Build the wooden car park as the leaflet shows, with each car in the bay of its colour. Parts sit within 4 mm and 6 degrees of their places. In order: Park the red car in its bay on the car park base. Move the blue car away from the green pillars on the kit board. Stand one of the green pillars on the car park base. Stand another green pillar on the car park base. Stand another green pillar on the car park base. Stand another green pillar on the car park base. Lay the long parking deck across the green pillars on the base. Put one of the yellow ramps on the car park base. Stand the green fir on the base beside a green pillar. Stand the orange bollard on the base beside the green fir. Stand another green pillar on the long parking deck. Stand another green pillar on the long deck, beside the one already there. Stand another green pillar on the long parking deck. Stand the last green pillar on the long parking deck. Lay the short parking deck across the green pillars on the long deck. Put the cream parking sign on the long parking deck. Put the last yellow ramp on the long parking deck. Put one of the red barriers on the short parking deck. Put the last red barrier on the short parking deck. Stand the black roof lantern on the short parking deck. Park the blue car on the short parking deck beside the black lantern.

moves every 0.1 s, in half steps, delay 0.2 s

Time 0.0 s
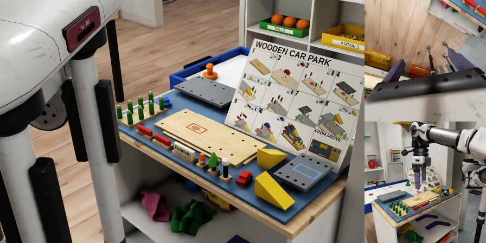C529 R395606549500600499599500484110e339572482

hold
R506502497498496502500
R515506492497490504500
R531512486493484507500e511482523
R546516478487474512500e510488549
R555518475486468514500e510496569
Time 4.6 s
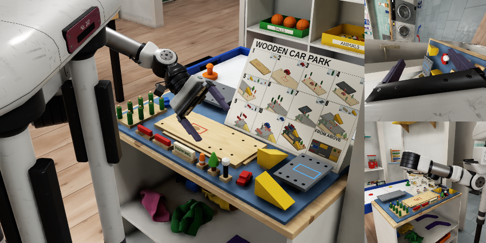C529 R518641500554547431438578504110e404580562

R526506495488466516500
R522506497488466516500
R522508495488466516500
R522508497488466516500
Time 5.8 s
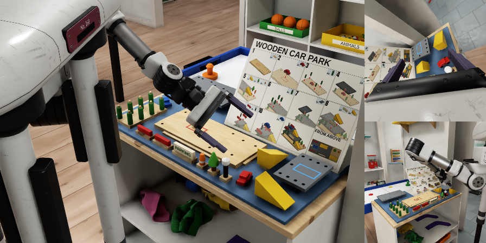C529 R534646498577555467439547437110e423565558

R518508498488466516500e533522508
R516508498490472513500e529526511
R510506499493480509500e523522507
R506504499495488505500e513514505
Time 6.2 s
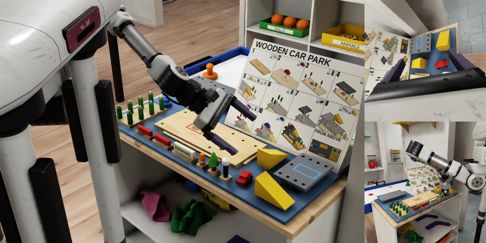C529 R538648498576562481452534419110e430568558

hold
hold
R500500500500500500460
R500500502498494504460e502512504
R502500502497488506460e505524509
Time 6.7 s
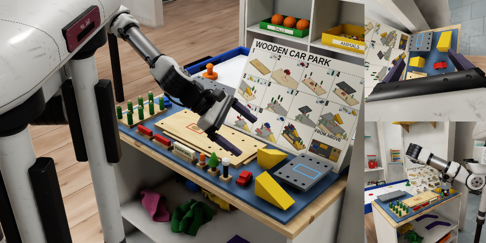C529 R539649497576564484457530415110e433571560

R502502502495484509500e508532513
R500502502493482509460e508536513
R500502502491480511460e513538510
R500504502492476513460e521534508
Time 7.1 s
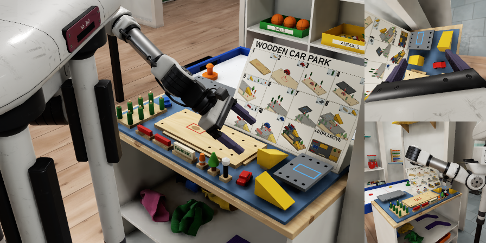C529 R539649498574566488462527411090e434575561

R500504502490472515500
R500504502488468516500
R500504500488468516500
R498504500488468518500
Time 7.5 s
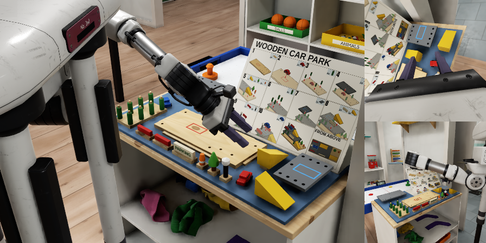C529 R539650498569573496476518405042e438581563

R498504502488468518500
R498504502488466518500
R500504502488466518500
R500504500488468518500e533490486
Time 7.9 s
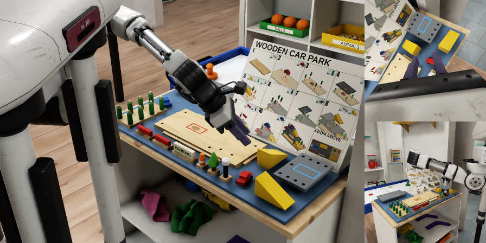C529 R539651499559580504497507400036e445580561

R498504500488468518500
R498504500488468518500
R498504498488468518500
R498504500488468518500
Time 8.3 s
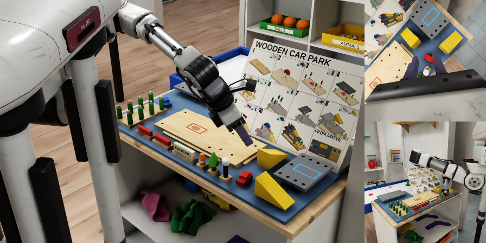C529 R538651499547588510521500402036e452579558

R496504498488468518500e525498489
R496504498488468518500
R498504498488468518500
R498504498488466518500
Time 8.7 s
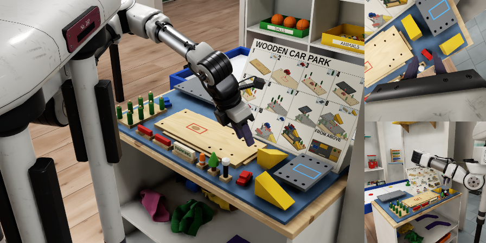C529 R538652499533594511544495410036e457580556

R498504498488466518500
R498504498488468516500e515502492
R496504498488468516500
R496502498488468518500
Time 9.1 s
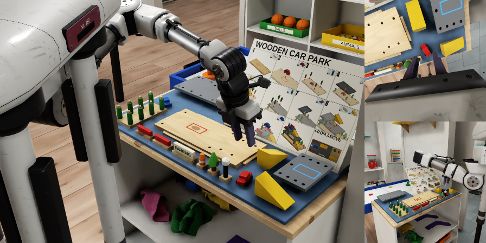C529 R537653498518598509565495424036e462581555

R498502496488470518500
R500506496490474515500
R502524496493482509500
R505544495497490504500
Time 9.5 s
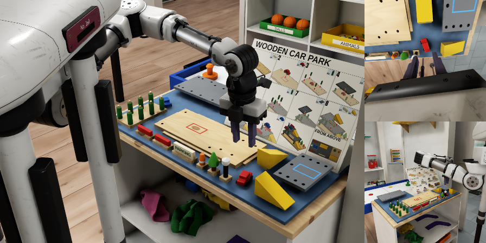C529 R537654498504600503581498441036e465583553

R506550497e512520499
R504544500
R500524500
R500508500
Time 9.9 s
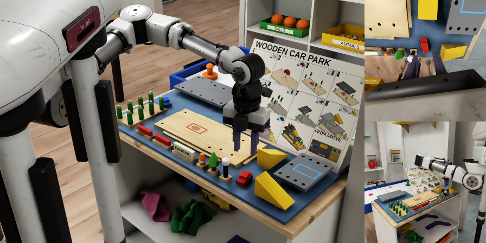C529 R537661497499600500586500449036e468587553

hold
hold
R500518500
R500536502
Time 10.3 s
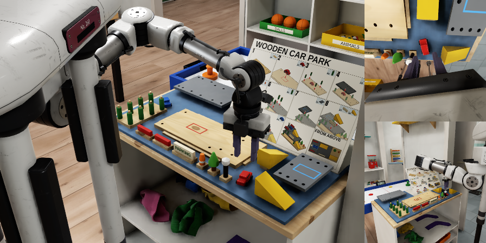C529 R537664497499600500586500449036e469588553

R500554502
R500560502e510526499
R498558502
R500544502500500500500
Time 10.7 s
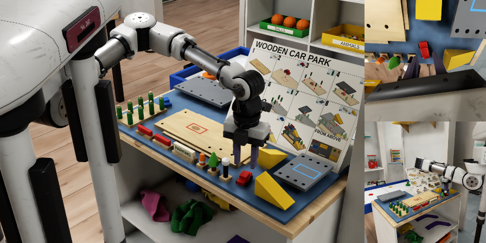C529 R537672497499600500586500449036e469592553

R500524500
R500508500
hold
R500500500500500500464
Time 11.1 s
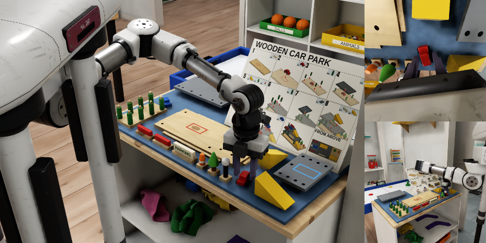C529 R537680497499600500586501449036e471597553

hold
hold
hold
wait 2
R500496500
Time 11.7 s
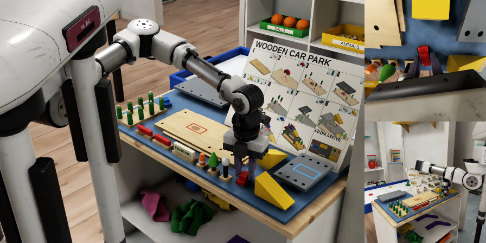C529 R537680497499600500586501449024e471597553

R500488500500504500500
R500472500500510500500
R500454500500522500500
R500442502500532500500e492468499
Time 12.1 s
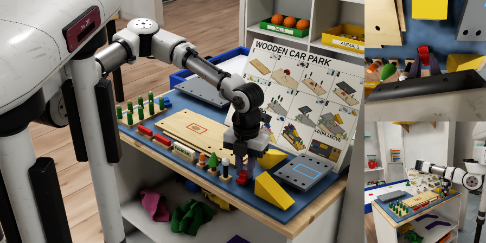C529 R537678497499600500585500447021e471596553

R498436502500538500500e490464499
R497436506500538500500e484472504
R491444521500538500500e475476509
R484454538500538500500
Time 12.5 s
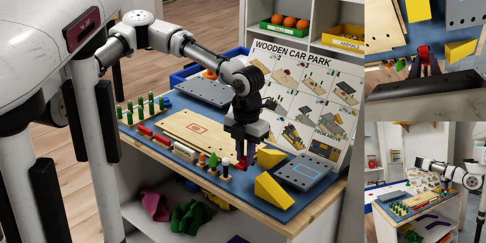C529 R537666498499600500570500429021e469591553

R478470549500540500500
R475486557500540500500
R473496560500538502500
R473500560500538500500e452502520
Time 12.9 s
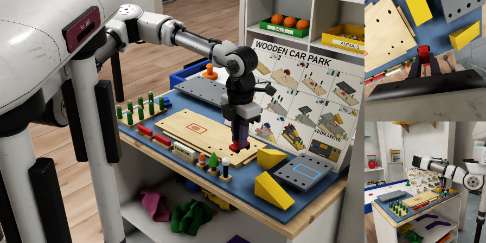C529 R534658506500600500547500412021e461587557

R473500560500538500500
R473500562502538500500
R473500562502538500500
R475500559500540500500
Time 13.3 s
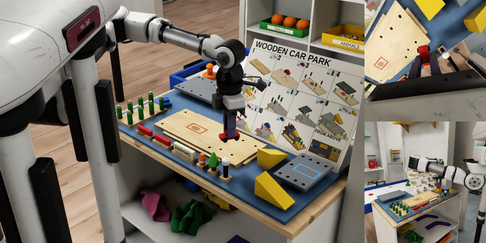C529 R529658517499600499525499403021e451588561

R473500560500540500500
R473500562500538500500e455504510
R473500562500538500500
R473500562500540500500
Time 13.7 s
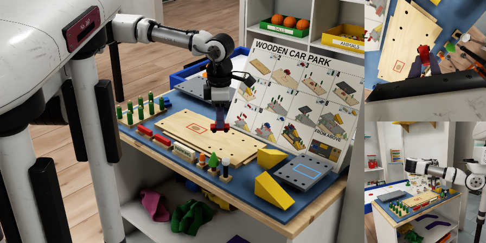C529 R522658531500600499493499400021e440591565

R473500560502540500500
R475500559502538500500
R473500560500538502500e464502502
R473502562500538502500
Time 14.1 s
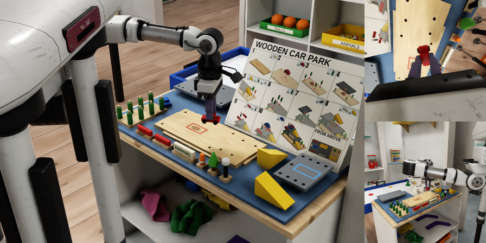C529 R517657544500600500465500406021e430593566

R473502562500540500500
R475504559500538500500
R474516553500534500500
R478530547502530500500e472514501
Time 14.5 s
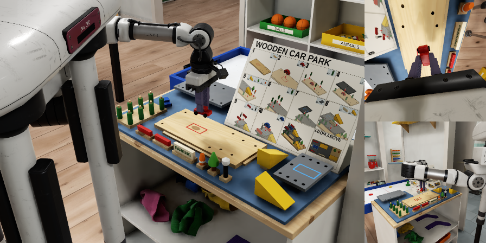C529 R511658557499600499441499420021e423594567

R484548536502518500500e482522502
R492560521e494530503
R497560510e498530502
R498548504e502524502
